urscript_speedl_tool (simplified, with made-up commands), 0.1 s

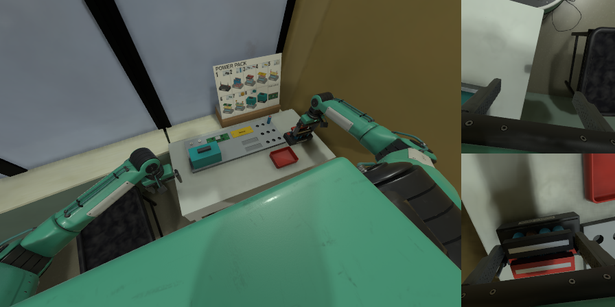R 424 668 597, 0 100 0, -95 0 -32, 110. L -284 648 261, 0 100 0, -91 0 -41, 110. Base. Camera 1493, 0 83 55, 100 0 0

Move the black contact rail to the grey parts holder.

right: speedl(in_tool([0.005, -0.002, 0.001, 0.00, 0.00, 0.00]), a=5)
right: rq_move(91)
left: speedl(in_tool([0.000, 0.000, 0.000, 0.00, 0.00, 0.00]), a=5)
left: rq_move(0)
set_base([0.000, 0.000, 0.00])
